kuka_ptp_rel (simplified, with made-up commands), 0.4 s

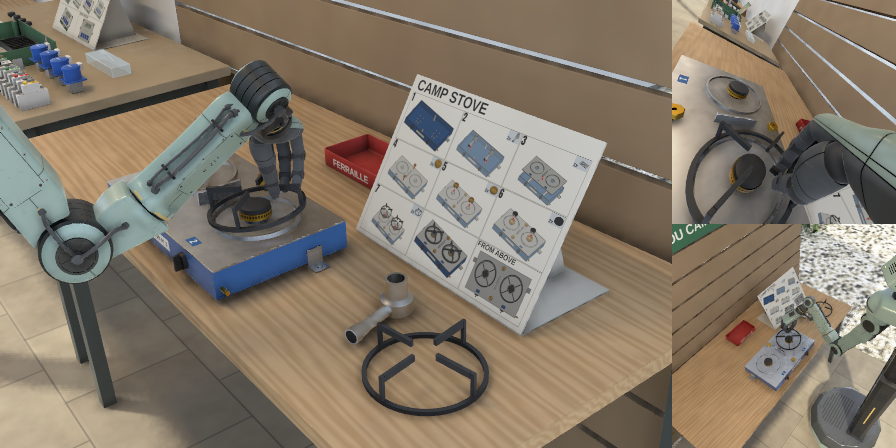R joints 17 17 109 39 -102 -49, 592 -10 950, 6 7 -100, 66 75 9, 0, tips 21 48 149, 26 68 151, 5 64 149, -17 61 144. Torso joints 662. Base. Camera -78 -1112 1558, 51 72 -47, 79 -61 -6

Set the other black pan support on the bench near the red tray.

PTP_REL {A1 -0.06, A2 3.27, A3 3.22, A4 1.08, A5 -4.99, A6 4.28}
